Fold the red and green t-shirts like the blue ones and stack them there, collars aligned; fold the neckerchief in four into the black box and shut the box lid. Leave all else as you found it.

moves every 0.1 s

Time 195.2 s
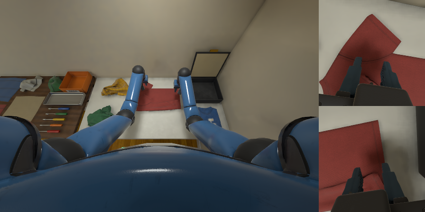C563 R537681379500599514600500500036e546637292 L464681396500595531600500500036e452633299 E500563

Re499517504 Le500517503
Re499517504 Le500517503
Re499516505 Le500517503
Re499515505 Le500515503
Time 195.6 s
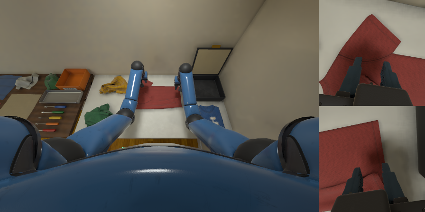C563 R537672379500599514600500500036e546636294 L464672396500595531600500500036e452632300 E500563

R500500500e499513504 Le500513503
Re500510503 L500500500e500510503
Le500507502
hold
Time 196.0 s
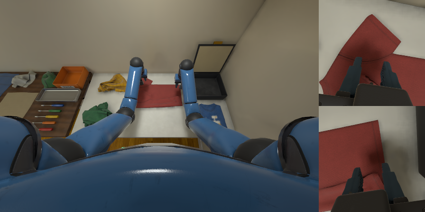C563 R537667379500599514600500500036e546635296 L464667396500595531600500500036e453631301 E500563

hold
hold
hold
R500503502 L500502502
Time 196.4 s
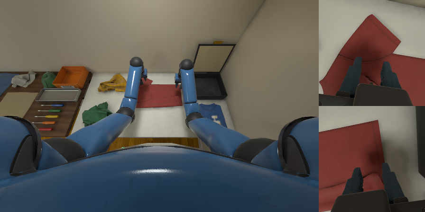C563 R537667379500599514600500500036e546635296 L464667396500595531600500500036e453631301 E500563

R500505506 L500505506501500500500
R501507511501500500500 L500507512502500500500
R501510515 L500510517502500500500
R501513519501500500500 L500512520503500500500
